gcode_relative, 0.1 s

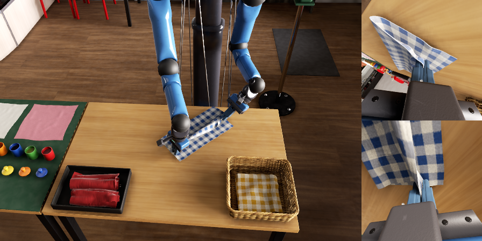R 572 -53 33, -14 -16 -98, 63 75 -21, 6. L 335 144 41, 34 -60 -72, 60 73 -33, 2. Base. Camera 1448 169 1156, -68 -15 -72, -18 98 -3

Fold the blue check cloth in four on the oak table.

T1 G91 G1 X2.4 Y2.8 Z-2.1 A-1.1 B0.8 C0.0 S4.4
T2 G91 G1 X2.3 Y1.5 Z-2.4 A-0.4 B0.3 C-0.4 S0.0
